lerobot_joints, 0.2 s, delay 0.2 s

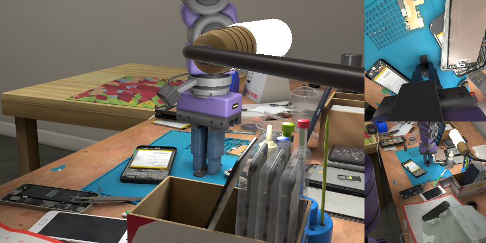R joints -15 27 2 17 -1 10 -49, 589 128 15, 0 0 -100, 88 -47 0, 18. Torso joints 181. Camera 637 -570 294, -12 95 -28, 99 13 1
{"j1.pos": -15.1, "j2.pos": 26.8, "j3.pos": 2.0, "j4.pos": 17.2, "j5.pos": -1.2, "j6.pos": 10.3, "j7.pos": -49.4, "grip.pos": 20, "t1.pos": 181.1}

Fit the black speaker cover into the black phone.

{"j1.pos": -16.6, "j2.pos": 24.5, "j3.pos": 0.8, "j4.pos": 19.9, "j5.pos": -0.3, "j6.pos": 8.8, "j7.pos": -36.7, "grip.pos": 18, "t1.pos": 181.2}
